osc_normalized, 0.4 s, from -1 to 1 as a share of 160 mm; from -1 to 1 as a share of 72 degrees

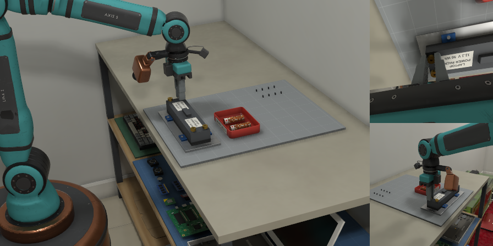R 594 -1 72, 0 0 -100, 29 -96 0, 14. Camera 541 -1786 898, 3 89 -46, 100 -7 -7

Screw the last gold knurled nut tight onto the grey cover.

[-0.001, 0.000, 0.000, 0.001, -0.006, -0.006, 1.00]
